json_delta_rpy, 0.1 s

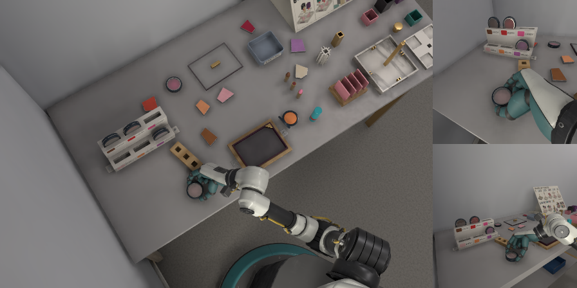R 501 -197 14, 28 58 -77, 90 -44 0, 32, tips 16 14 124, 15 79 125, 6 44 64, -10 41 58, -21 40 52. Base. Camera 353 47 1485, 10 -27 -96, -90 -44 3

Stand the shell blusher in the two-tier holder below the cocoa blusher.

{"arm": {"position": {"x": 4.5, "y": 0.6, "z": 7.4}, "rotation": {"roll": -1.6, "pitch": -0.3, "yaw": 1.0}, "grip": 0.18, "middle": {"middle_x": 0.0, "middle_y": 0.0, "middle_z": 1.0}}}
